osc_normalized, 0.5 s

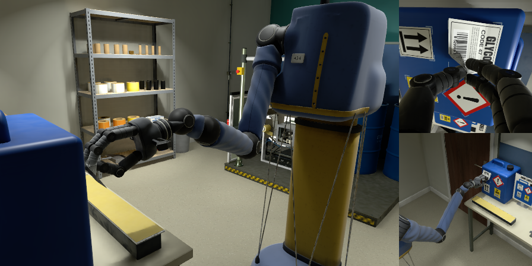R 1122 -36 253, 97 -4 -22, 22 -1 98, 0, tips 0 -8 175, 15 9 177, -15 8 177. Base. Camera 1397 572 482, -69 -68 -25, -71 71 1

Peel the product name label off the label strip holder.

[0.141, -0.006, -0.029, 0.000, 0.250, -0.004, 1.00, 0.000, 0.000, 0.000, 0.000, 0.000, 0.000, 0.000, 0.000, 0.000, 0.000, 0.000, 0.000]
